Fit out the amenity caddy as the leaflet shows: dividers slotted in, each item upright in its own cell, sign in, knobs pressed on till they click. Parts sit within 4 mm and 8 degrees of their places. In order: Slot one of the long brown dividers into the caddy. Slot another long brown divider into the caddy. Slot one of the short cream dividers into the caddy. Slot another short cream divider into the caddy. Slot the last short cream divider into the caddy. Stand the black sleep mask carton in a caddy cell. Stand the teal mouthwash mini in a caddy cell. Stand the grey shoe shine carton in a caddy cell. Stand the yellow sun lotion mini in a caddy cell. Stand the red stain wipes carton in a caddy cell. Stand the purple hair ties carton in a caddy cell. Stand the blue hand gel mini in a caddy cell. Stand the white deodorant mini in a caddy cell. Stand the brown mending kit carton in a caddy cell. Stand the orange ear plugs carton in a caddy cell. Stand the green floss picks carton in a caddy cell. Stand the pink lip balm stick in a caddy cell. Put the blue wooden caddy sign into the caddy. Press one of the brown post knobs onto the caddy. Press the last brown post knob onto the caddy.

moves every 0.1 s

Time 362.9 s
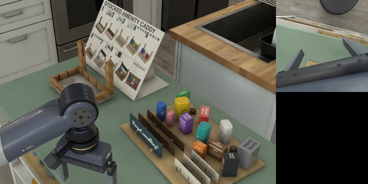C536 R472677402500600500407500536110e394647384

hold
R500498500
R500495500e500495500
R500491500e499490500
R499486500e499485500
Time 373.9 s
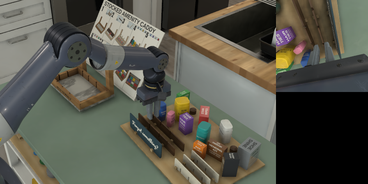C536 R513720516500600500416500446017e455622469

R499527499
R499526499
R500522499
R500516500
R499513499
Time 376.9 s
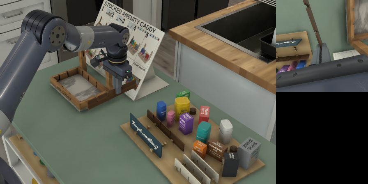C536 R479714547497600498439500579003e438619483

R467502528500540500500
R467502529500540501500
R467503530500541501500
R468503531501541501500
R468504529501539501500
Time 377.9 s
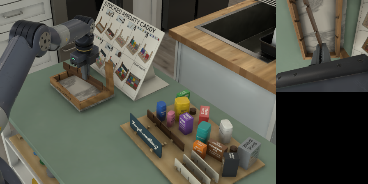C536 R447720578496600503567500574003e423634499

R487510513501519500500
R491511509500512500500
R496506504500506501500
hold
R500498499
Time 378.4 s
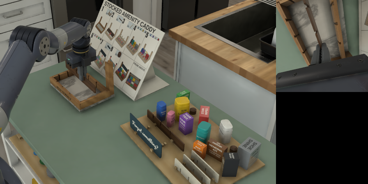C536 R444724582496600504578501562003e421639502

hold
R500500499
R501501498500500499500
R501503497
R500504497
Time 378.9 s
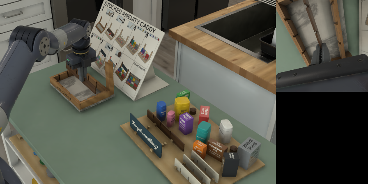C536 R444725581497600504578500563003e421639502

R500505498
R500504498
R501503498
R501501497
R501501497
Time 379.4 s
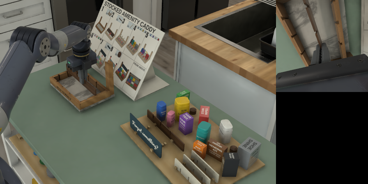C536 R444728581497600504578500563003e421640502

R500501498499500499500
R500502499
R500502499499500499500
R500502499498500499500
R499503499498500499500
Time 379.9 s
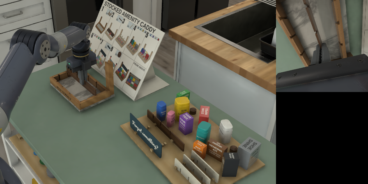C536 R444729581499600501578500563003e421643503

R499503499499500499500
R499503499
R500503499
R500504499
R500504499
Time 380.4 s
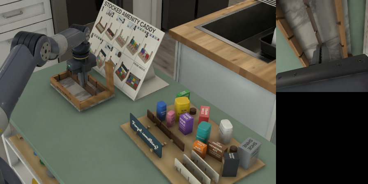C536 R444732581499600500578500563003e421645504

R500504499
R500503499
R499503499
R499504499
R500504498
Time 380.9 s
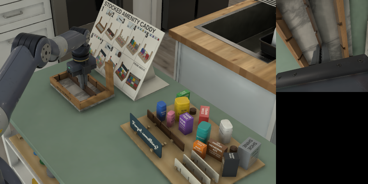C536 R444734581499600500578500563003e421646505

hold
hold
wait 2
R499499499500500500514
hold
R500499499
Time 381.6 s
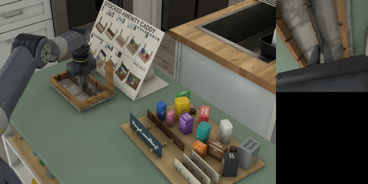C536 R444735581500600500578500563016e421647505

hold
hold
hold
R500497499
R500487499
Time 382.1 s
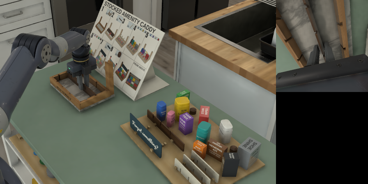C536 R444735581500600500578500563017e421647505

R500475498
R503467496
R507464493
R513468488
R519474483500501500500
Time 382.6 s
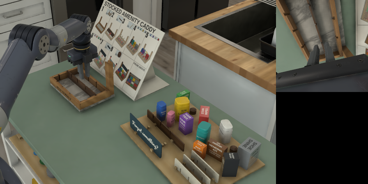C536 R446720579500600500578500563017e422636501

R525484478
R530492474500501500500
R537497469500502500500
R543498465
R546500462500502500500
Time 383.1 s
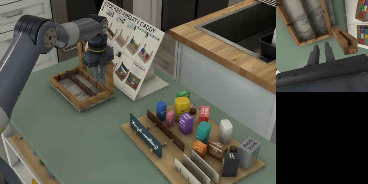C536 R465715564499600500580500560017e430626492

R546501461
R545502462500502500500
R546503462
R547503461500502499500
R546503462500502499500
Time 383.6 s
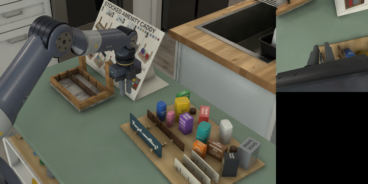C536 R489716546499600500581500558017e443623482

R546505462500502500500
R545506463500502500500
R542507465
R539508467499501500500
R532510473499502500500
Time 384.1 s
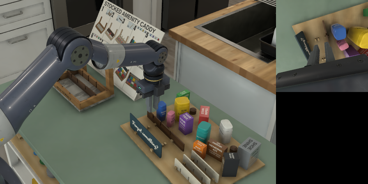C536 R515720525499600500583501555017e456628473

R527511477
R519511484
R512510489
R505506494
R501501498
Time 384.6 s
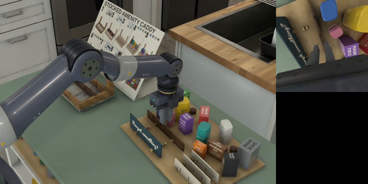C536 R525726517499600500584501554017e462634470

hold
hold
R499506500
R498513501501500499500
R499517500
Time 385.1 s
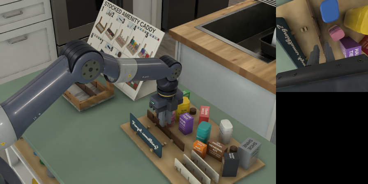C536 R524730517500600500584500554017e462635471

R499517499
R499515499
R499510500
R500505499
R500501499
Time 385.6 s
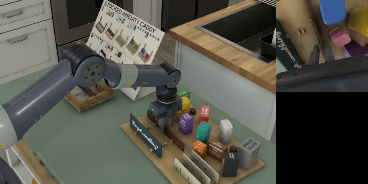C536 R524736517500600500584500554017e463639472

hold
hold
R499499499500500500483
hold
hold
hold
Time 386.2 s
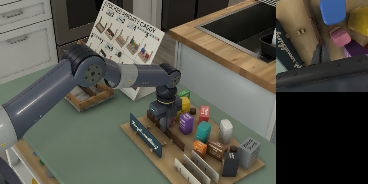C536 R524736517500600500584500554003e463639472

R499493500
R499483500
R494476504
R485477509
R474479516500499500500
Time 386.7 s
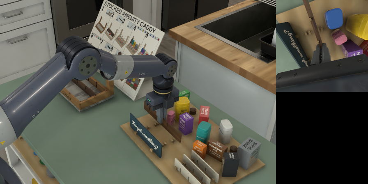C536 R521728520500600500584500554003e460633472

R463481523499498500500
R455483529
R450486532499499500500
R448488533500498500500
R447491534500498500500
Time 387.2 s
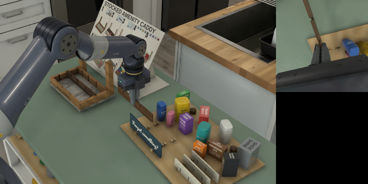C536 R497720536501600499582500557003e446622479

R448493533500499500500
R447494535499498500500
R448495534
R448498534500498500500
R448499533
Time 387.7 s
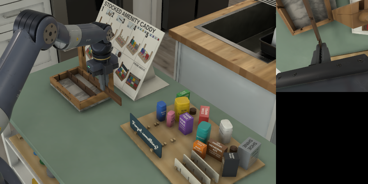C536 R465717557502600498580500560003e431621489

R449500533500499500500
R448502534500498499500
R451505532
R458507527500499500500
R464508523
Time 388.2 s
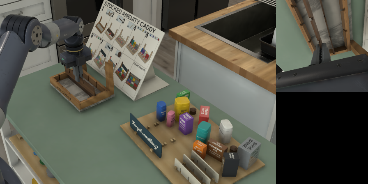C536 R440720574503600497579500561003e418629499

R473510517500499500500
R481512511
R489510506500499500500
R496504502
hold
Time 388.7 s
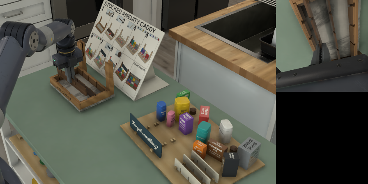C536 R432725579503600496578500563003e413636503

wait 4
R500499498
hold
hold
hold
R500499498
R501501498
R501502498
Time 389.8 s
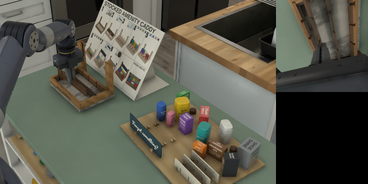C536 R433725579503600497578500563003e413636503

R500504499
R499503499
R498502500
R498501500
R499502499
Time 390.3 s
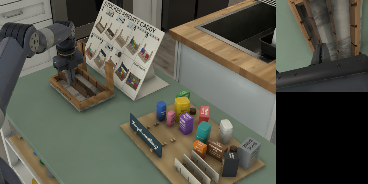C536 R432727579503600497578500563003e413637504

R500502499501500501500
R500502499502500501500
R500502499502500501500
R500502498502500502500
R500503498
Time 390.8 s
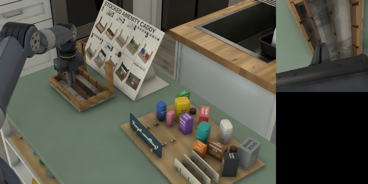C536 R432729579500600499578500562003e414637503

R501503498
R500504498501500500500
R500504499
R500503499
R500504499
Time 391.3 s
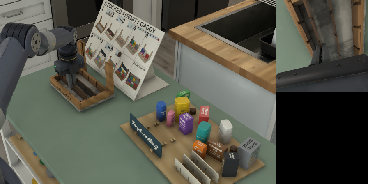C536 R432732579500600500578500562003e414637503

R500504499
R500504499
R500503499
R500504498
R500503498
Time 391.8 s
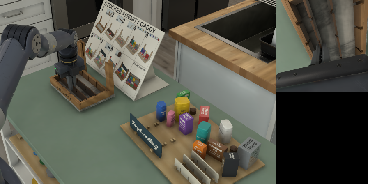C536 R432735579500600500578500562003e415639504

hold
R500499499
hold
hold
R499499499500500500514
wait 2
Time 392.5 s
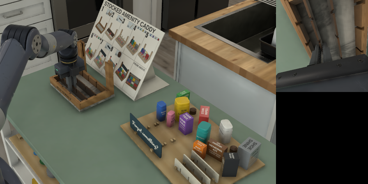C536 R432735579500600500578500562013e415639504

hold
hold
hold
R500493498
R501482498
R503477496
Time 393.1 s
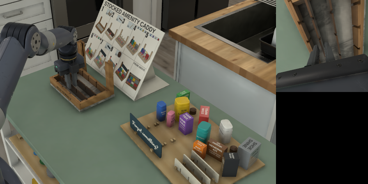C536 R433730578500600500578500562017e414637503

R506479492
R513482485
R521485476
R529488468500501500500
R535490461
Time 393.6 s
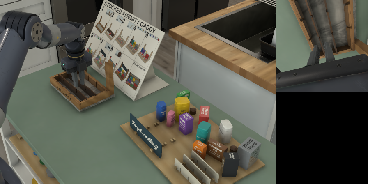C536 R442723569500600500578500562017e419625496

R539491456500501500500
R540492454500502500500
R541493454
R541495455
R542496453499501500500
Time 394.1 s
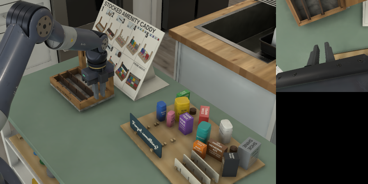C536 R466719543500600501580500560017e430613483

R540496454
R541497453500502500500
R541497454
R542498454500501499500
R541498454499501499500
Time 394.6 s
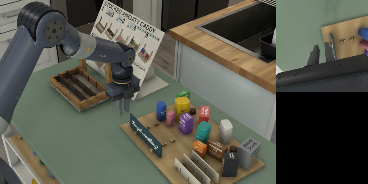C536 R489718518500600501581500558017e441608470

R540499454499501500500
R541500455500501500500
R541501454500502500500
R541502454
R542502454
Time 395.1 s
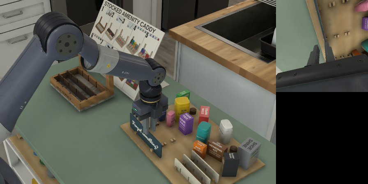C536 R512719493499600500583500556017e452610458

R542503453500501499500
R540504455500502499500
R538505458
R533506463
R528507468499501500500
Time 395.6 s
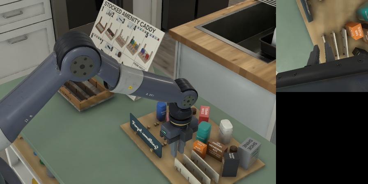C536 R533722471500600500584500555017e464617447

R522508474
R515509482
R509507489
hold
R500500499
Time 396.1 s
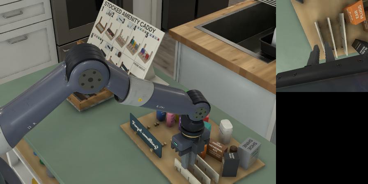C536 R539725464499600500584501554017e470623443

hold
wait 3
R498499501
R497499501
hold
hold
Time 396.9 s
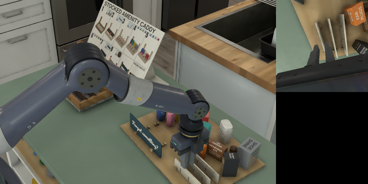C536 R539725464500600500584501554017e469623443

hold
R500507500
R500514500
R499517500501500499500
R499516499
R499514499
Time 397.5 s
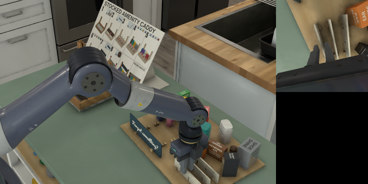C536 R539732464500600500584500554017e471626443

R499511500
R499506500
hold
hold
R499499499500500500483
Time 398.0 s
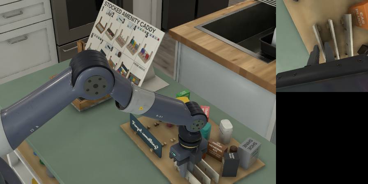C536 R539736464500600500584499554017e472628444

hold
hold
hold
R499497500
R499487500
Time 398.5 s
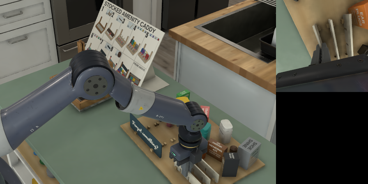C536 R539736464500600500584500554003e472628444

R499475500
R497462502500499500500
R494453505500497500500
R489447511500495500500
R485446516500493500500
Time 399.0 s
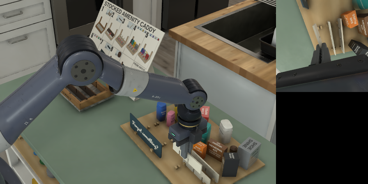C536 R536714467501600501582499558003e465616443

R480449521499490500500
R475454525499488500500
R471461530500487500500
R469467534500485500500
R466476538500483500500
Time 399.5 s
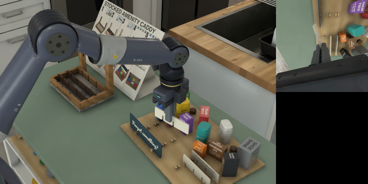C536 R523691482501600500566499575003e450602448

R464485540500482500500
R461492544499480500500
R459496546499479500500
R458499547500479500500
R460500546501480500500
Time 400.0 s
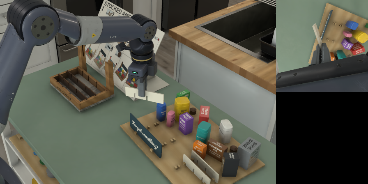C536 R502687507502600499534500594003e439598457

R460500546500480499500
R459499547500479499500
R459499547500480500500
R459499547501480500500
R461499546501480500500
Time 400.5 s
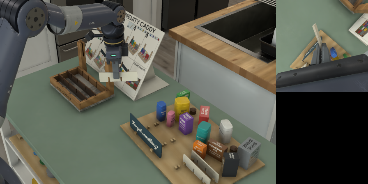C536 R480687533504600500496500600003e430600468

R460499546501480499500
R460501546500480499500
R461503545501480500500
R464510543501482500500
R468518538501484499500
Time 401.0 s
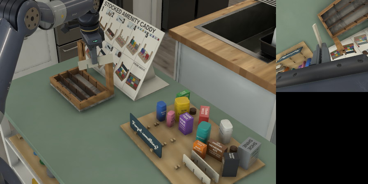C536 R460688556504600502463500593003e422608482

R470528535501485500500
R473535531501487500500
R478542525501489500500
R484544518501492500500
R490542511500495500500
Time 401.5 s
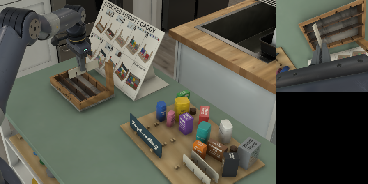C536 R445710574504600503440500580003e418623495

R493537506500497500500
R497528503501498500500
R499522500
R500512499
hold
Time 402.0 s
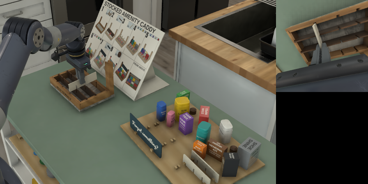C536 R443725576504600503437500578003e418631500

hold
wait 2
R500499498
R501498497
hold
hold
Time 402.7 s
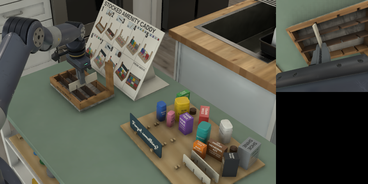C536 R443725576504600504438500578003e419631499

hold
R500501499
R500503499
R500504499
R500504499501500499500
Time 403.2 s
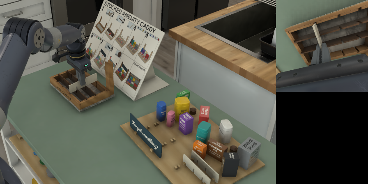C536 R444726576504600504438500578003e419631500

R500504498
R498502498
R498501497
R499501498499500501500
R500501498
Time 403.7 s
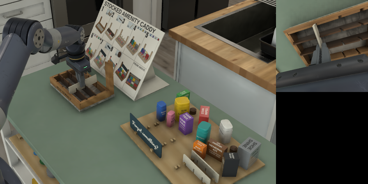C536 R443728576504600503438500578003e418632500

R500502498499500501500
R500502499499500502500
R500503499498500503500
R500503499498500502500
R500503499499500501500
